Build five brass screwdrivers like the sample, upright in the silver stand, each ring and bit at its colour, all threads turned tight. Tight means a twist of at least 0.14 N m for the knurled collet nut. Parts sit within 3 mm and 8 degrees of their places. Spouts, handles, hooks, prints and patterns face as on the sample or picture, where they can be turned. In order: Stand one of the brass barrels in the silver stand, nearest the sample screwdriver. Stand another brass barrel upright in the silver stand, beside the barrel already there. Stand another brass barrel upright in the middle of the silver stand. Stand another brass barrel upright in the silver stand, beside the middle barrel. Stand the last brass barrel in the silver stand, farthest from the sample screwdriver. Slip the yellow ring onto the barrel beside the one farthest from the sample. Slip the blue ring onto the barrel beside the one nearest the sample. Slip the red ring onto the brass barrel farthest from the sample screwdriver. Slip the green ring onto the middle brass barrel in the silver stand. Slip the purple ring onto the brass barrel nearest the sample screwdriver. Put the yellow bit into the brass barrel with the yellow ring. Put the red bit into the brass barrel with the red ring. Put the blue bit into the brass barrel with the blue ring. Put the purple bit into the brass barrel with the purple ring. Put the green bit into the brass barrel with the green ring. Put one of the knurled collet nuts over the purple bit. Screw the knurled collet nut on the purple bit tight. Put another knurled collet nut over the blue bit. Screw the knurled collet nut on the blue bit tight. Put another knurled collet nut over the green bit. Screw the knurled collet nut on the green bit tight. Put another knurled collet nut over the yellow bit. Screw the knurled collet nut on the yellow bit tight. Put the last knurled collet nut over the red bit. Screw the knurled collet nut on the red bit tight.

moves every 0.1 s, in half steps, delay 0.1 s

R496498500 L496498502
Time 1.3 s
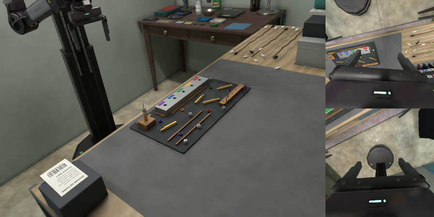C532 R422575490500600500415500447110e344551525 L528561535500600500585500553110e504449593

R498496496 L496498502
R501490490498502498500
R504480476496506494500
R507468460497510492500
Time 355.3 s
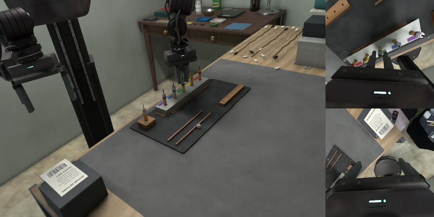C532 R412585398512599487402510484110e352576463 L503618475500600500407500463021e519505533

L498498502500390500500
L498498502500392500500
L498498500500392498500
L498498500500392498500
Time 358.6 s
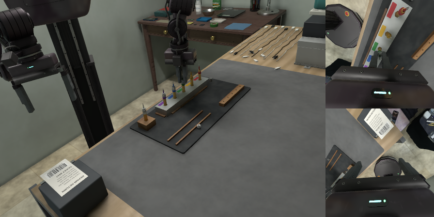C532 R412585398512599487402510484110e352576463 L503618475500600500590500456011e519505533

L498498502500586500500
L498498502500566500500
L498498502500538500500
hold
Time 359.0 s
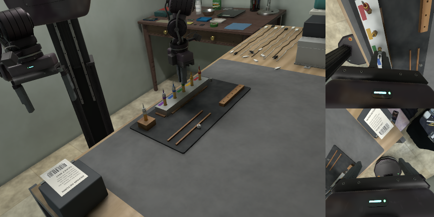C532 R412585398512599487402510484110e352576463 L503618475500600500544500410011e519505533

hold
L498498502500530500500
L498498502500562500500
L498498502500568498500
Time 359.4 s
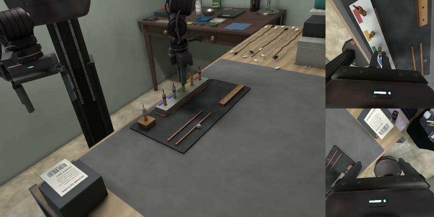C532 R412585398512599487402510484110e352576463 L503618475500600500531500405012e519505533

L498498502500562498500
L498498502500538500507
hold
hold
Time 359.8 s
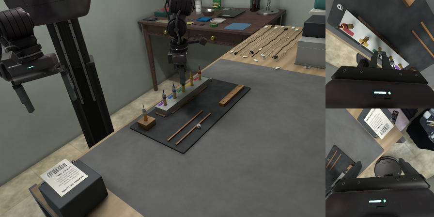C532 R412585398512599487402510484110e352576463 L503618475500600500489500401012e519505533

L498498502500500500500
hold
hold
L498498502500500500490
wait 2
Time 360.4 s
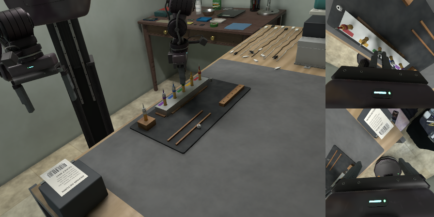C532 R412585398512599487402510484110e352576463 L503618475500600500488500401012e519505533

hold
hold
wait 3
L498498504500508500500
L499500508500524500500
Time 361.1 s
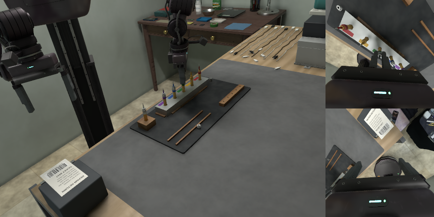C532 R412585398512599487402510484110e352576463 L503618475500600500487500401011e519505533

L499500510500540500500
L497500510502552498500
L497500510502562498500
L497500510502568500500
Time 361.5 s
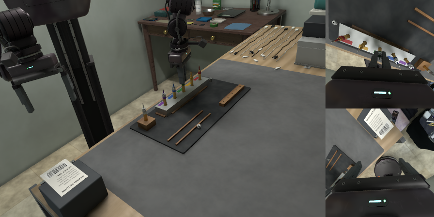C532 R412585398512599487402510484110e352576463 L504618475500600499456500410011e519504533

L497500510502564500500
L499500510502554500500
L503500508502546498500
L512500507502542498500
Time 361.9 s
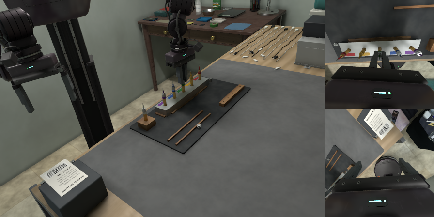C532 R412585398512599487402510484110e352576463 L503618475500600499422499437011e519504533

L516500507502552498500
L516500507502568498500
L514500507502584496500
L514500507500594496500
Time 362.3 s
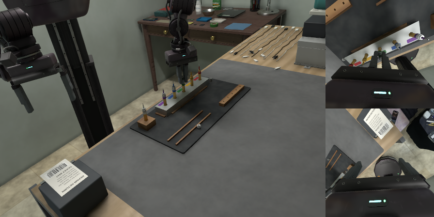C532 R412585398512599487402510484110e352576463 L504618475498600500403498477011e519504533

L512500507500598496500
L510500507500598494500
L512500507500600494500
L512500507500602496500
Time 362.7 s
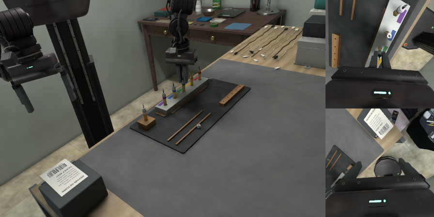C532 R412585398512599487402510484110e352576463 L504618475498600499412499548011e519504534

L514500505500592496500
L512500505500576496500
L504500502500546496500
L498500500500508496500
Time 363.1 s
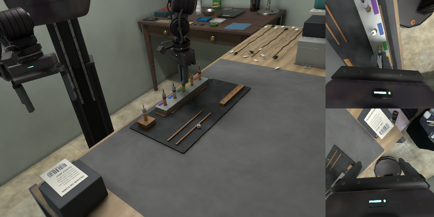C532 R412585398512599487402510484110e352576463 L505618475499600499457500590011e519504534

L494498500500486498510
L492498497500480500500
L490498497500482500500
hold
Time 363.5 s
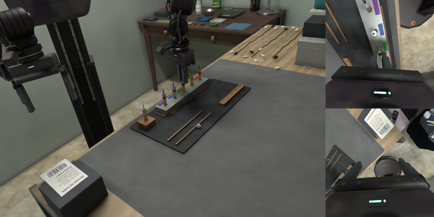C532 R413585398512599487402509484110e352576463 L504618475500600500449500586020e519505533

hold
hold
hold
hold
hold
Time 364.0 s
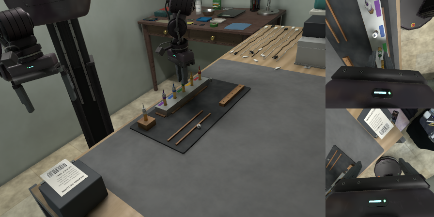C532 R412585398512599487402510484110e352576463 L503618475500600500447500585021e519505533

hold
L498478502
L498460502
L498454502
L498458502500496500500e498480506
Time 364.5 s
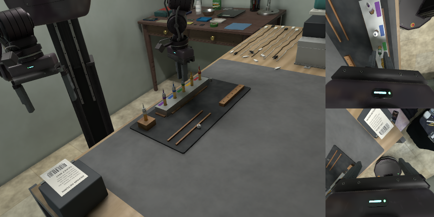C532 R412585398512599487402510484110e352576463 L503614475500600500447500585021e519501534

L498474500500478500500
L496490500500454500500
L498498504500432500500
L498498502500418500500
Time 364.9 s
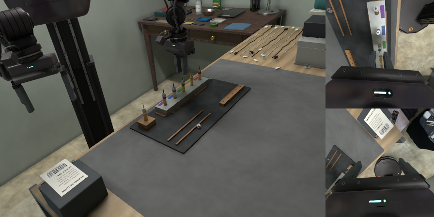C532 R412585398512599487402510484110e352575463 L503608475500600500433500574021e519498535

L498498502500412500500
L498500500500408498500
L498498500500408498500
L498498502500410500500
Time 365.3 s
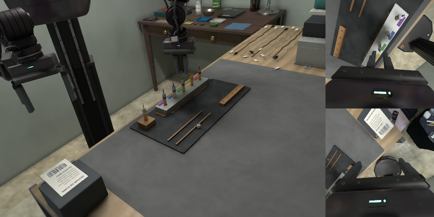C532 R412585398512599487402510484110e352575463 L503608475500600500401500517021e519498535

L498498502500410500500
L498498502500408500500
L496498502498410500500
L498498502498412500500
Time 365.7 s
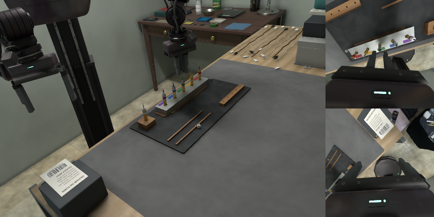C532 R412585398512599487402510484110e352575463 L503608475500600500414500450021e519498535

L498498502500426500500
L498498502502442500500
L500496502500464498500
L504492506500480498500
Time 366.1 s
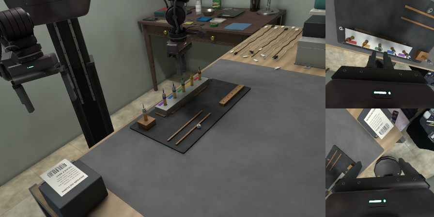C532 R412585398512599487402510484110e352575463 L503608475500600500454500411021e519498535

L513486517500480500500
L524480528500474500504
L539476541500470500500
L551476549500468500500
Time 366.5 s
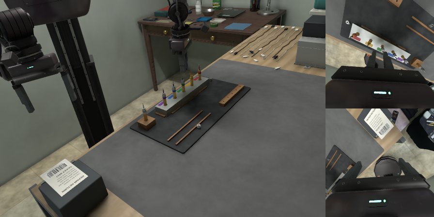C532 R412585398512599487402510484110e352575463 L507606478500600500471500404021e517492537

L558484558500466500500
L564496562500466500500
L566514562500466500500
L562532560500468500500
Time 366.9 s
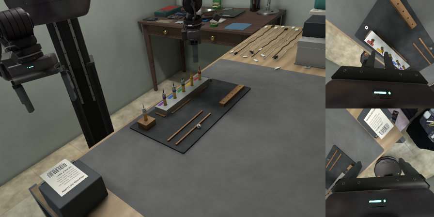C532 R412585398512599487402510484110e352575463 L520603490500600500497500400025e513478540

L551554551500470500500
L539570541500470498500
L526580528500474498500
L515580517500480498500
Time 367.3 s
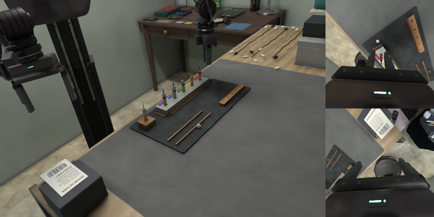C532 R412585398512599487402510484110e352575463 L532614501500600500521500402025e514482540

L505560508500486498500
L500536504498492500500
L498516502
hold
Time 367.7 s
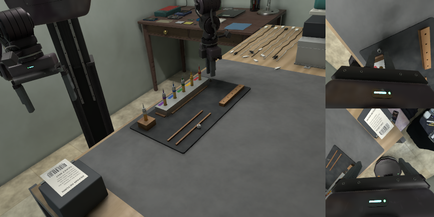C532 R412585398512599487402510484110e352575463 L535628503500600500532500405025e517493537

hold
hold
hold
L498504500
L496512500
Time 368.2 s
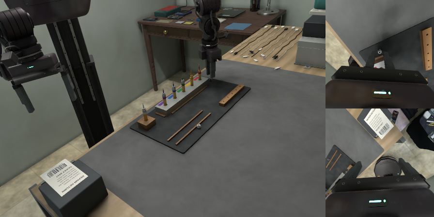C532 R412585398512599487402510484110e352575463 L535629503500600500532500405025e517494537

L496518502
L496522502502498498500
L498518502
L498512500500500500500
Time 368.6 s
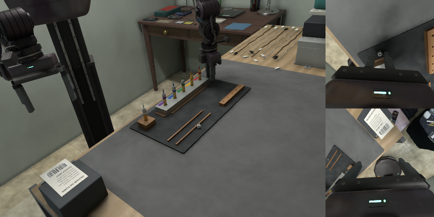C532 R412585398512599487402510484110e352575463 L534634503500600501533500406025e518497537

hold
hold
L498498502500500500475
hold
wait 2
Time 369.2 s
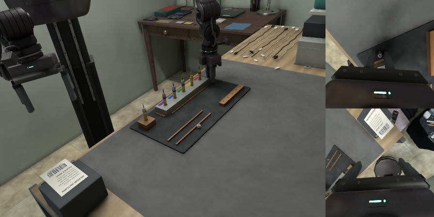C532 R412585398512599487402510484110e352575463 L534635503500600501533501406025e518499536

hold
hold
hold
hold
L498480502
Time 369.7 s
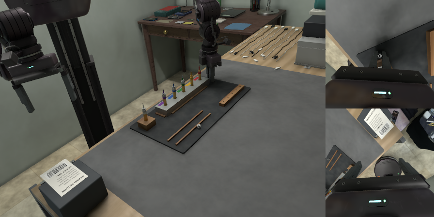C532 R412585398512599487402510484110e352575463 L534635503500600501533501406012e518499536

L498460502
L498442500
L496436500
L498442502
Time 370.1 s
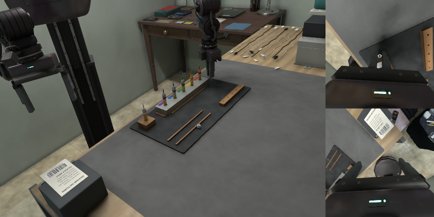C532 R412585398512599487402510484110e352575463 L534628503500600500533500406012e517493537

L498454502500496500500
L498474502500478500500
L498492502500458500500
L498498502500436500500
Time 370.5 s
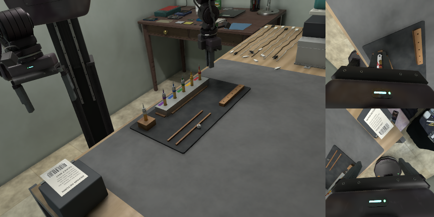C532 R412585398512599487402510484110e352575463 L534618503500600500540500408012e515485539

L498498500500420500500e497510514
L498498500498414498500
L498498502500414498500
L498498502500414500500
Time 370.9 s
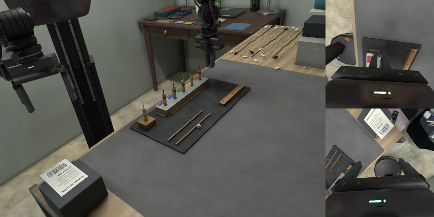C532 R412585398512599487402509484110e352576463 L534618503500600500583500444012e514486541

L498500502500416500500
L498498500500428500500
L498496500500444500500
L496488500500466500500
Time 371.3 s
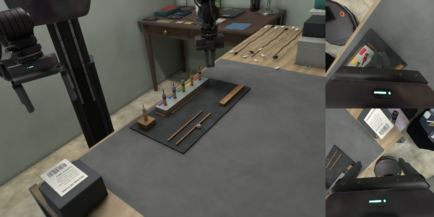C532 R412585398512599487402510484110e352576463 L535618503500600500600500502012e514487542

L492478499500482500500
L485464491500480500500
L475456482500474500500
L466458474500470500500
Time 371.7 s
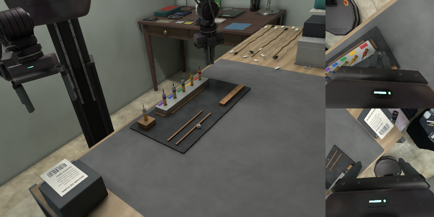C532 R412585398512599487402510484110e352576463 L533613502500600501597500524012e513484544

L456468469500468500500
L452478463500466500500
L448490461500466500500
L449500459500466500500
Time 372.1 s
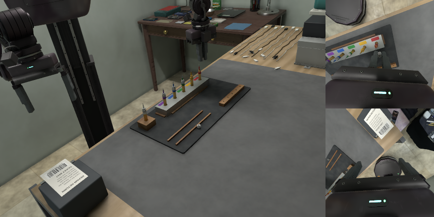C532 R412585398512599487402510484110e352576463 L524606495500600501588500547012e512483545

L452506465500468500500
L464508472498468500500
L473508480498470500500
L483506491500480500500
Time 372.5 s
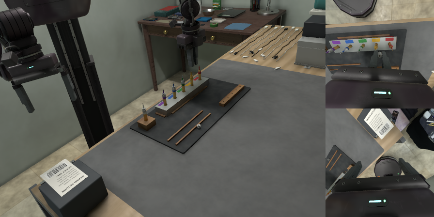C532 R412585398512599487402510484110e352576463 L515607487500600500574500568012e514488543

L490504495500488500500
hold
L498500502500498500500
L498498502
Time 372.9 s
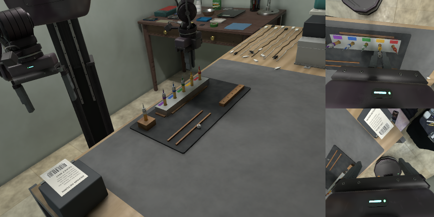C532 R412585398512599487402510484110e352576463 L513609485500600500566500575012e515491542

hold
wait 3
L498500502
L498502502
L498504502
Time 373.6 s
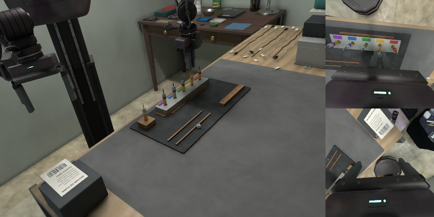C532 R412585398512599487402510484110e352576463 L513609485500600500566500575012e515491542

L498506502
L498508502
L498508502500500498500
L496508502
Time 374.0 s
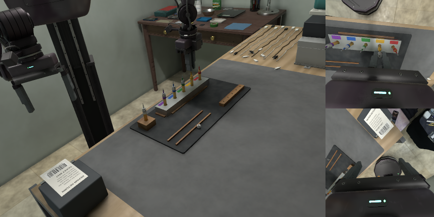C532 R412585398512599487402510484110e352576463 L513611486500600500566500576012e516492541

L496508502
L498508502500500502500
L500508502504500504500
L500508500507500508500
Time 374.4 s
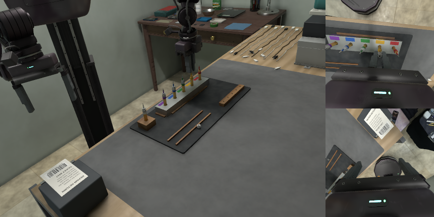C532 R412585398512599487402510484110e352576463 L513613486500600500566500576012e516493541

L498508498509500511500
L498506500511500513500
L498506502511500513500
L498506500509500509500
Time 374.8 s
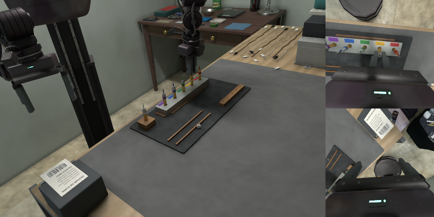C532 R412585398512599487402510484110e352576463 L513615485492599507566500576012e518498538

L498506500504500504500
L498504502496500498500
L494502506491500489500
L492500505489500485500
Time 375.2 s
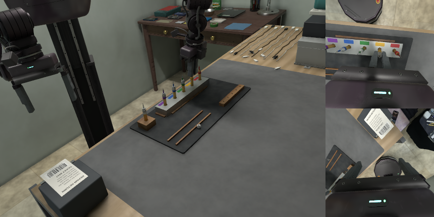C532 R412585398512599487402510484110e352576463 L513617485488599510566500576012e518501536

L494500506487500485500
L496500504487500487500
L498502502493500492500
L500504500
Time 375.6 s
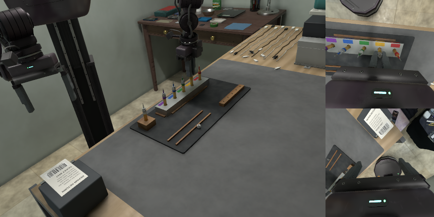C532 R412585398512599487402510484110e352576463 L512617486499600501566500576012e517496539

L500506498
L500504498
hold
hold
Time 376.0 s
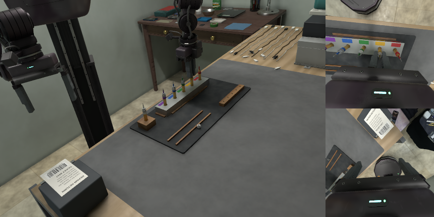C532 R412585398512599487402510484110e352576463 L513618486500600500566500576012e517496539

L498502502500530500500
L498502502500562500500
L498502502500584500500
L498502502500598500500
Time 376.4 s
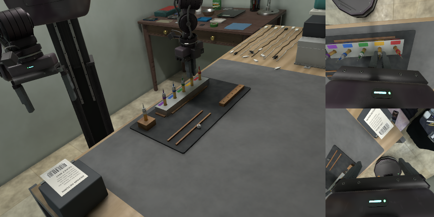C532 R412585398512599487402510484110e352576463 L513618486500600500581500559012e517496539

L498502502500604500500
L498502502500604500500
L498502502500606500500
L498502502500606500500
